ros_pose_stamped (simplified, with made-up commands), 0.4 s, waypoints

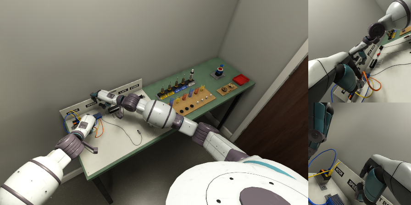R 937 17 932, 54 38 -75, 62 41 66, 9, tips 24 37 133, 26 79 135, 9 54 92. L 776 110 945, 42 -12 -90, -68 61 -41, 0, tips 22 -46 153, 24 -71 154, 9 -56 80. Base. Camera 180 145 1769, 52 -39 -76, -55 -83 5
right_pose: {position: {x: 0.9374, y: 0.0170, z: 0.9322}, orientation: {x: 0.439, y: 0.825, z: 0.317, w: 0.160}}
right_gripper: {position: 0.0093}
right_thumb: {thumb_x: 0.0241, thumb_y: 0.0371, thumb_z: 0.1328}
right_index: {index_x: 0.0261, index_y: 0.0792, index_z: 0.1350}
right_middle: {middle_x: 0.0088, middle_y: 0.0545, middle_z: 0.0923}
left_pose: {position: {x: 0.7758, y: 0.1101, z: 0.9455}, orientation: {x: -0.413, y: 0.882, z: -0.150, w: 0.170}}
left_gripper: {position: 0.0000}
left_thumb: {thumb_x: 0.0215, thumb_y: -0.0455, thumb_z: 0.1529}
left_index: {index_x: 0.0243, index_y: -0.0713, index_z: 0.1541}
left_middle: {middle_x: 0.0090, middle_y: -0.0557, middle_z: 0.0796}
base: {forward: 0.0000, left: 0.0000, turn_left: 0.000}

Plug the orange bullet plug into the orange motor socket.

right_pose: {position: {x: 0.9511, y: 0.0222, z: 0.9230}, orientation: {x: 0.454, y: 0.808, z: 0.328, w: 0.182}}
right_gripper: {position: 0.0094}
right_thumb: {thumb_x: 0.0240, thumb_y: 0.0373, thumb_z: 0.1328}
right_index: {index_x: 0.0258, index_y: 0.0790, index_z: 0.1350}
right_middle: {middle_x: 0.0088, middle_y: 0.0545, middle_z: 0.0920}
left_pose: {position: {x: 0.8071, y: 0.1400, z: 0.9531}, orientation: {x: -0.510, y: 0.840, z: -0.172, w: 0.070}}
left_thumb: {thumb_x: 0.0219, thumb_y: -0.0502, thumb_z: 0.1520}
left_index: {index_x: 0.0254, index_y: -0.0671, index_z: 0.1533}
left_middle: {middle_x: 0.0090, middle_y: -0.0549, middle_z: 0.0805}
base: {forward: 0.0000, left: 0.0001, turn_left: 0.000}
